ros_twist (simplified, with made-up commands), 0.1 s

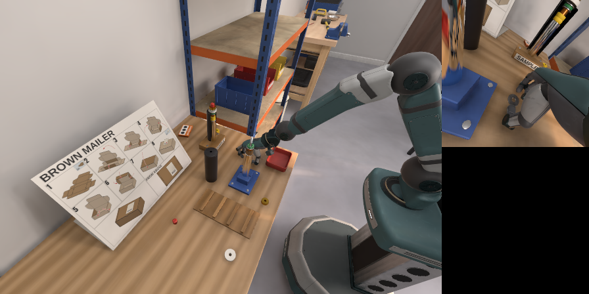R 619 -9 777, 5 17 -98, 96 -28 0, 21, tips 17 21 107, 17 72 107, 6 43 73. Base. Camera 526 598 1440, 24 -68 -70, -93 -36 3

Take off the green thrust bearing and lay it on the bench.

twist: {linear: {x: 0.000, y: 0.000, z: 0.044}, angular: {x: 0.00, y: 0.00, z: 0.00}}
gripper: {position: 0.021}
thumb: {thumb_x: 0.000, thumb_y: 0.000, thumb_z: 0.000}
index: {index_x: 0.000, index_y: 0.000, index_z: 0.000}
middle: {middle_x: 0.000, middle_y: 0.000, middle_z: 0.000}
cmd_vel: {linear: {x: 0.000, y: 0.000}, angular: {z: 0.00}}
